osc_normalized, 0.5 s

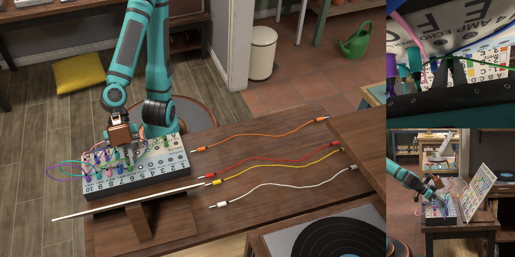R 535 -9 873, 77 25 -58, -31 95 0, 12. Camera 1148 280 1726, -67 -7 -74, -5 100 -6

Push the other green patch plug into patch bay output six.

[-0.110, -0.039, 0.086, -0.006, 0.023, 0.022, 0.54]
